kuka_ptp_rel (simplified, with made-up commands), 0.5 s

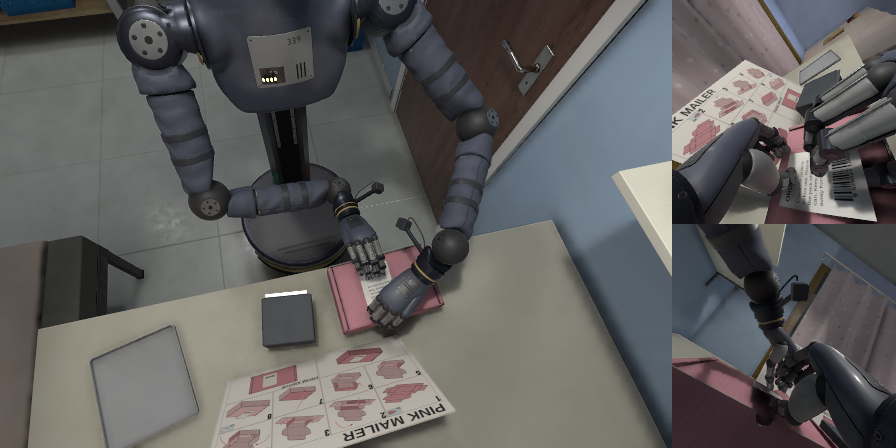R joints 39 4 -95 86 -59 -85 103, 510 113 928, 86 11 -50, 51 0 86, 33, tips 15 21 124, 21 69 125, 4 68 125, -13 68 122, -28 70 110. L joints 49 37 -58 82 89 -44 -41, 598 94 914, 13 -25 -96, -43 86 -28, 22, tips 16 -30 124, 21 -66 125, 4 -67 125, -12 -68 121, -27 -70 109. Torso joints 759. Base. Camera 699 -70 1739, -37 14 -92, 27 96 4

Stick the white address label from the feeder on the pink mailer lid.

R: PTP_REL {A1 0.33, A2 -0.06, A3 0.39, A4 0.30, A5 0.36, A6 0.19, A7 -0.53}
R: GRIP(48.5)
R: SET_thumb({thumb_x 0.0, thumb_y -2.7, thumb_z -0.1})
R: SET_middle({middle_x 0.0, middle_y 1.0, middle_z 0.2})
R: SET_ring({ring_x -0.1, ring_y 1.9, ring_z -0.1})
R: SET_little({little_x 0.6, little_y 3.4, little_z -0.6})
L: PTP_REL {A1 -0.02, A2 0.02, A3 0.03, A4 -0.03, A5 0.08, A6 -0.01, A7 -0.08}
L: GRIP(38.9)
L: SET_thumb({thumb_x -0.1, thumb_y 2.4, thumb_z 0.1})
